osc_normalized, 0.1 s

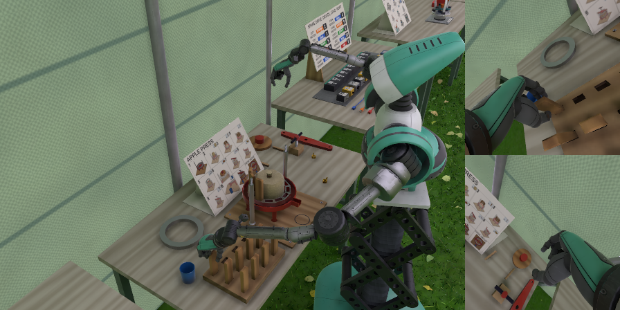R 491 -535 393, 0 0 -100, 99 -14 0, 27, tips 16 18 124, 15 77 125, 6 43 74, -10 40 66, -21 39 59. L 618 339 103, 0 0 -100, -93 37 0, 28, tips 15 -25 125, 24 -68 126, 6 -68 126, -10 -40 66, -21 -40 59. Base. Camera 257 1374 1309, 21 -80 -57, -97 -22 -4

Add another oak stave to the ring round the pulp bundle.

[0.000, 0.000, 0.000, 0.000, 0.000, 0.000, 0.43, 0.000, 0.000, 0.000, 0.000, 0.000, 0.000, 0.000, 0.000, 0.000, 0.000, 0.000, 0.000, 0.000, 0.000, 0.000, 0.000, 0.000, 0.000, 0.000, 0.000, 0.000, 0.56, -0.001, -0.038, 0.000, 0.000, 0.044, 0.000, 0.000, 0.032, 0.000, 0.000, 0.000, 0.000, 0.000, 0.000, 0.000, 0.000, 0.000, 0.000]
